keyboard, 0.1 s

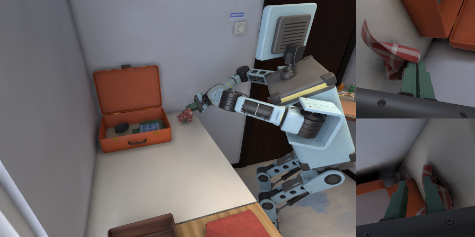R 53 708 1361, -89 43 16, 43 90 -8, 26. L 63 637 1239, -77 59 25, -42 -76 50, 2. Base. Camera 773, -2 50 86, 100 3 0

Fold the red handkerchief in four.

R> d7 r2 s2 k2 L> x2
